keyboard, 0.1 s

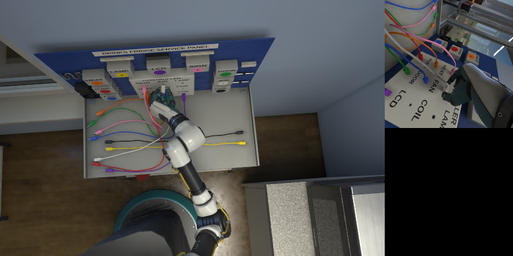R -104 1049 316, 1 36 93, -100 5 0, 11, tips 15 29 125, 15 65 125, 7 44 74, -10 40 66, -22 39 59. Base. Camera 1270, 0 98 18, 100 0 0

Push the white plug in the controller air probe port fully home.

> x5 thumb -1 6 0 index 0 -4 0
